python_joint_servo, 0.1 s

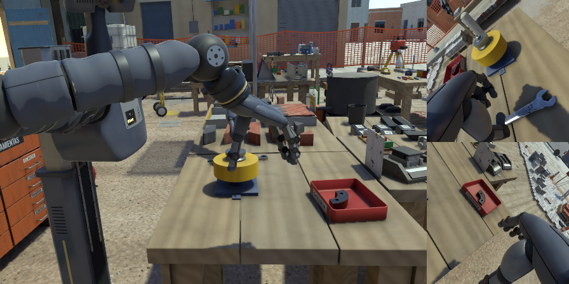R joints 127 75 -114 114 98 -60 8, 494 -302 194, 0 0 -100, 86 51 0, 96, tips 15 -12 123, 21 106 124, 4 105 125, -14 101 123, -28 95 107. L joints 91 79 -96 125 112 -52 -40, 390 218 79, 1 -6 -100, -21 98 -6, 16, tips 17 -25 107, 17 -69 108, 7 -43 74, -10 -40 66, -21 -39 59. Torso joints 642. Base. Camera 509 -911 415, -16 94 -29, 99 15 -5
right.servo_j([2.216, 1.313, -1.994, 1.992, 1.705, -1.051, 0.144])
right.gripper.move(0.096)
right.move_thumb(0.015, -0.012, 0.123)
right.move_index(0.021, 0.106, 0.124)
right.move_middle(0.004, 0.105, 0.125)
right.move_ring(-0.014, 0.101, 0.123)
right.move_little(-0.028, 0.095, 0.107)
left.servo_j([1.588, 1.375, -1.678, 2.188, 1.956, -0.914, -0.705])
left.gripper.move(0.016)
left.move_thumb(0.017, -0.025, 0.107)
left.move_index(0.017, -0.069, 0.108)
left.move_middle(0.007, -0.043, 0.074)
left.move_ring(-0.010, -0.040, 0.066)
left.move_little(-0.021, -0.039, 0.059)
torso.move(0.642)
base.move(0.000, 0.000, 0.000)

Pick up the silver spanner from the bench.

right.move_middle(0.004, 0.106, 0.125)
right.move_ring(-0.013, 0.107, 0.122)
right.move_little(-0.028, 0.104, 0.102)
left.move_thumb(0.018, -0.025, 0.107)
left.move_index(0.018, -0.070, 0.108)
left.move_middle(0.007, -0.044, 0.073)
left.move_little(-0.021, -0.039, 0.060)
